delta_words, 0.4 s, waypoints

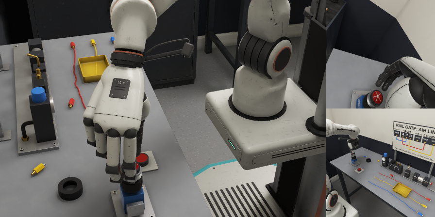R -66 651 720, 0 100 0, -21 0 -98, 56, tips 21 28 177, 34 105 178, 9 105 178, -14 57 94, -30 56 84. Camera 786, 0 59 81, 100 0 0

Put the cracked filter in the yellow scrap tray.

R left 1 down 5 tipaway 0 close 3t500503500i500498500m500498500r500500499l500500500
